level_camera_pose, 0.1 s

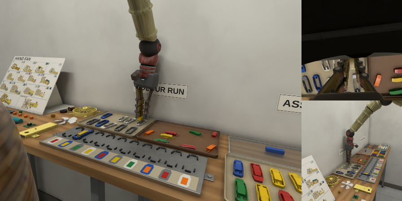R -27 219 700, -8 100 4, 88 9 -46, 13. Base. Camera 267, 1 22 98, 100 -4 0
R493555425492600504588509454013 B500500500

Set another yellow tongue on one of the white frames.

R493556425492600504588508452009
